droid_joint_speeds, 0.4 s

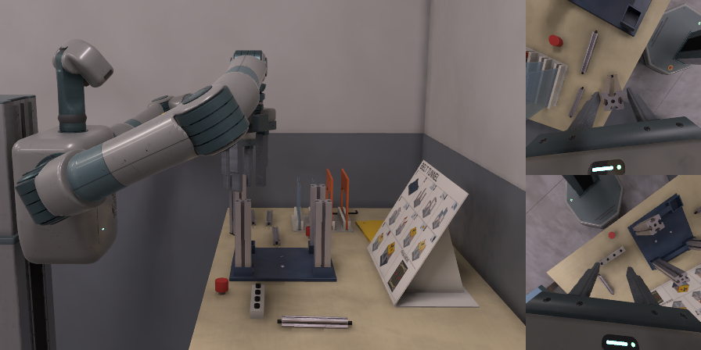R joints 115 30 -81 111 -61 101 -51, 473 -97 278, 0 0 -100, 68 73 0, 64. L joints 136 78 -118 125 107 -99 -11, 419 439 163, -1 1 -100, -83 -55 0, 64. Torso joints 552. Base. Camera 519 -1511 580, -1 98 -20, 100 1 0

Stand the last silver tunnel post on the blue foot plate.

[0.00, 0.00, 0.00, 0.00, 0.00, 0.00, 0.00, 0.50, -0.01, 0.00, 0.00, 0.00, 0.00, 0.00, 0.00, 0.81, 0.000, 0.000, 0.000, 0.000]
